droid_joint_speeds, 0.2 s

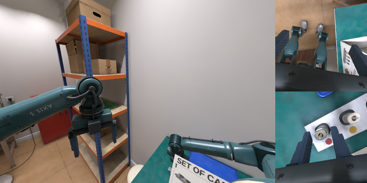R joints 32 76 -54 108 55 -82 118, 373 -462 71, 3 -31 -95, -99 -11 0, 35. L joints 98 4 -72 84 -83 109 -98, 415 -43 372, 0 0 -100, 0 -100 0, 110. Torso joints 453. Base. Camera 112 -44 632, 86 -45 -24, -47 -88 0

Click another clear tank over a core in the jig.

[0.01, 0.37, 0.11, 0.12, 0.35, 0.17, -0.40, 0.68, 0.00, 0.00, 0.00, 0.01, 0.00, 0.00, 0.01, 0.00, 0.000, 0.000, 0.000, 0.00]
